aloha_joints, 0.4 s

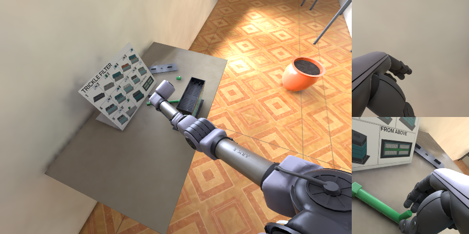R joints 48 10 28 -19 -47 43, 689 -440 824, 0 0 -100, 77 -64 0, 21, tips 15 29 124, 22 65 125, 5 65 125, -11 40 66, -27 38 60. L joints 9 26 129 0 -86 23, 502 408 1070, 29 21 -93, -91 -25 -34, 96, tips 15 12 123, 26 -105 124, 5 -106 125, -16 -106 122, -40 -102 103. Torso joints 477. Base. Head -46 57. Camera 208 -50 1577, 38 -39 -84, -72 -70 0
[0.160, 0.452, 2.251, -0.001, -1.503, 0.398, 1.00, 0.015, 0.012, 0.123, 0.026, -0.105, 0.124, 0.005, -0.106, 0.125, -0.016, -0.106, 0.122, -0.040, -0.102, 0.103, 0.838, 0.167, 0.488, -0.325, -0.813, 0.758, 0.21, 0.015, 0.029, 0.124, 0.022, 0.065, 0.125, 0.005, 0.065, 0.125, -0.011, 0.040, 0.066, -0.027, 0.038, 0.060, 0.477, 0.000, 0.000, 0.000, -0.801, 1.000]

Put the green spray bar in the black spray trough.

[0.160, 0.452, 2.251, -0.001, -1.503, 0.398, 1.00, 0.015, 0.012, 0.123, 0.026, -0.105, 0.124, 0.005, -0.106, 0.125, -0.016, -0.106, 0.122, -0.040, -0.102, 0.103, 0.838, 0.167, 0.488, -0.325, -0.813, 0.758, 0.08, 0.015, 0.036, 0.124, 0.022, 0.059, 0.125, 0.005, 0.057, 0.126, -0.011, 0.040, 0.066, -0.027, 0.038, 0.060, 0.477, 0.000, 0.000, 0.000, -0.800, 1.001]
